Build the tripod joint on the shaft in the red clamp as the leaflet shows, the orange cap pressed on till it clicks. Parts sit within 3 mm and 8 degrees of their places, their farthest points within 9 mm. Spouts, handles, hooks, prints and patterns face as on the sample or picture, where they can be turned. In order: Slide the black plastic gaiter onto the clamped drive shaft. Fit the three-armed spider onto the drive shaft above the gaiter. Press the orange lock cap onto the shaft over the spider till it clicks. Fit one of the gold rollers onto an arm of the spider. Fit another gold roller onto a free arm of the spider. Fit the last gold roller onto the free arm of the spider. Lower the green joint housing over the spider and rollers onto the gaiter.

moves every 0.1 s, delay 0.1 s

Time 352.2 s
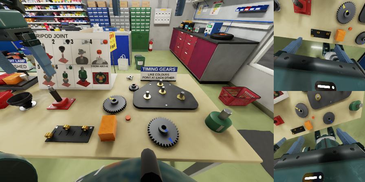C539 R506499310500600499599500488110e559472265 L428530309500600501599500489110e385489248

hold
R500497500 L500497500
R500490500e499491500 L500490500e500491500
R500482500e500482500 L500482500e500482500
R500479500e501478500 L500479500e500478500
R500481500e501479500 L500481500e499480500
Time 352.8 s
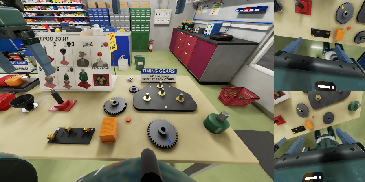C539 R506499310500600499599500488110e558472265 L428529309500600501599500489110e385489248

R500487500e501484500 L500487500e499485500
hold
hold
hold
hold
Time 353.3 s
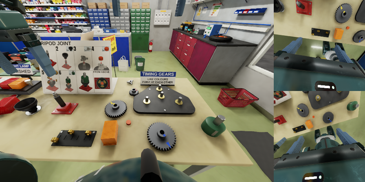C539 R506499310500600499599500488110e559472265 L428530309500600501599500489110e385489248

hold
B501501502
B503506510
B505514524
B508522537
B511527547
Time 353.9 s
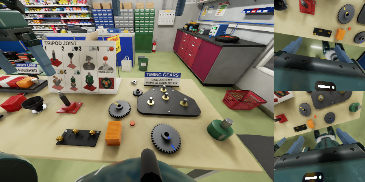C539 R506499310500600499599500488110e558472265 L428530309499600501599501489110e384489248

B512531554
B512533557
B512532555
B511529550
B509524541
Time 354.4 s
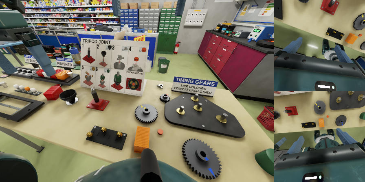C539 R506499310500600499599499488110e561472263 L428530309500600501599500489110e387489249

B507516529
B504508516
hold
B500500500
B500501502
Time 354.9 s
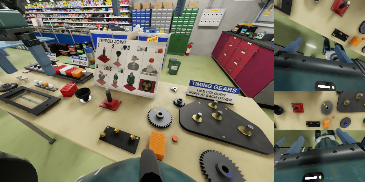C539 R506499310501600499599499488110e558472265 L428530309500600501599500489110e385490248

B501503505
B502504506
B502505507
B502506509
B502506511
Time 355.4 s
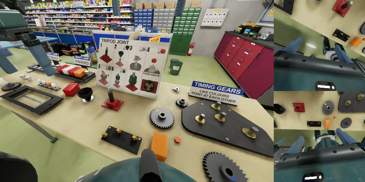C539 R506499310500600499599500488110e559472265 L428530309500600501599500489110e385489248

B503506512
B503507512
B504508513
B504509515
B504509516
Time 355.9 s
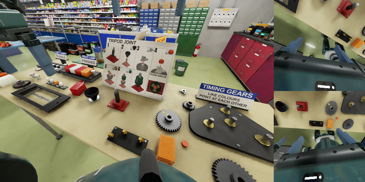C539 R506499310500600499599500488110e559472265 L428530309500600501599500489110e385489248

B503509516
B504509516
B504510517
B504510518
B504510518
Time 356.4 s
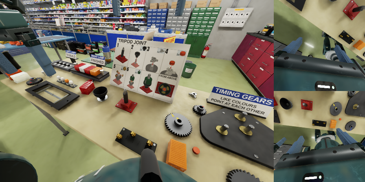C539 R506499310500600499599500488110e559472265 L428530309500600501599500489110e386489249

B504510517
B504510517
B504510517
B504510517
B504509517
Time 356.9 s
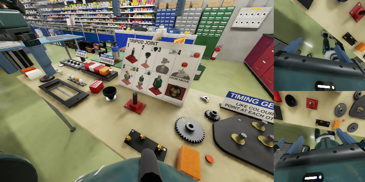C539 R506499310500600499599500488110e559472265 L428530309500600501599500489110e386489248

B504509516
B504508515
B504508514
B503508513
B503507512
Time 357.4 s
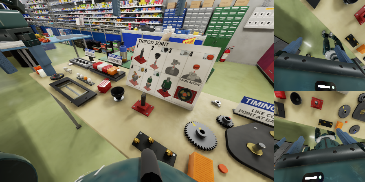C539 R506499310500600499599500488110e559472265 L428530309500600501599500489110e386489248

B503506511
B502505510
B502505508
B502504507
B501503506
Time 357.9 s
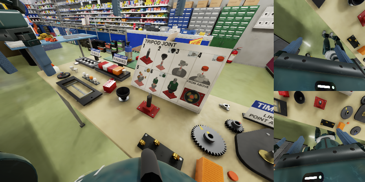C539 R506499310500600499599500488110e559472265 L428530309500600501599500489110e385489248

B501502504
B501502502
hold
hold
hold
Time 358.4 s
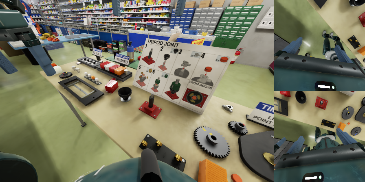C539 R506499310500600499599500488110e559472265 L428530309500600501599500489110e385489248

hold
hold
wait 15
L499500500500499499500
L497501500500498499500
L494501500501497498500
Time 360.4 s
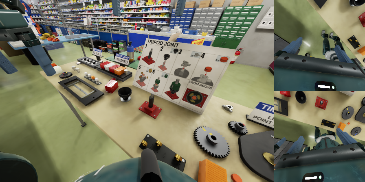C539 R506499310500600499599500488110e559472265 L428530309500600501599500489110e385490248

L492502500501496496500e494506492
L490503499501495495500e493508490
L489503499501494494500e491511490
L488504500502493493500e490514490
L487506500502493492500e489516489
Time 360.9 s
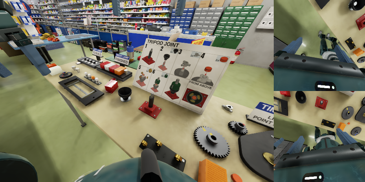C539 R506499310500600499599500488110e559472265 L424531308508600503600492497110e381494244

L487508500501493491500e488518489
L487510500501492490500e487521491
L489512501501492489500e487524492
L491514502500493489500
L493515503500493488500
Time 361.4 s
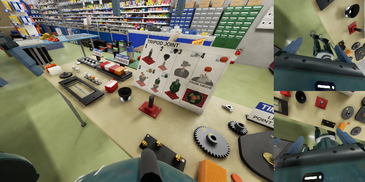C539 R506499310500600499599500488110e559472265 L417536309525597507596475511110e374505239

L496516505500494487500
L501518506499495487500e489531502
L506519508498497487500e490532508
L511519510498498487500e492531512
L515518511498499487500e494530514
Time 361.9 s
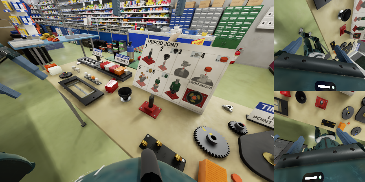C539 R506499310500600499599500488110e559472265 L416545312547588509586452521110e368521239

L520517511497501488500e495530518
L524516511497503490500e497527523
L526514512497504492500e499522525
L527512511498505494500
L526510510498507497500
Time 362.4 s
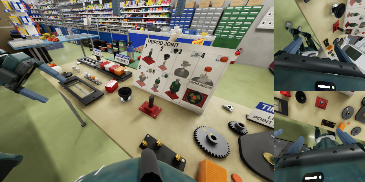C539 R506499310500600499599500488110e559472265 L427553317564577503575437521110e366536249

Re500499500 L523508508499508500500e505508528
L518506507500508503500e507501525
Re500499500 L516504508502509506500e507495526
Re500500499 L513504507502509508500e507492524
L507502507502508509500e508489520
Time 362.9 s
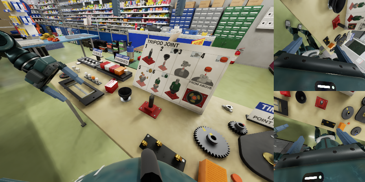C539 R506499310500600499599500488110e559472265 L439558322562578493578438511110e369539264

L503501506503508510500e507488517
L500499506503507511500e507485515
L499498507503506512500e508483515
L497497507503506512500e508480512
L495496506504505512500e507480508
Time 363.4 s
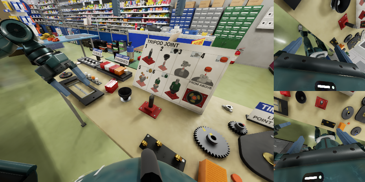C539 R506499310500600499599500488110e559472265 L440558325547588490588452498110e373532273

L493493506504503513500e507480507
L491493506503502512500e507480505
L490492505503502512500e507480503
L489492505503502511500e506481501
L490491504503501510500e506482500
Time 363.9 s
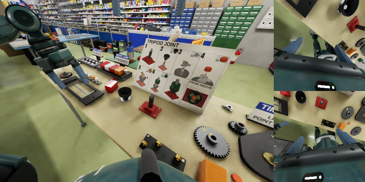C539 R506499310500600499599500488110e559472265 L437555328526596493596474489110e377521277

L489491504502500509500e505484499
L489491503502499509500e505485499
L490492502502499508500e504487498
L492494502502500506500e503489497
L493494502502500505500e503491497
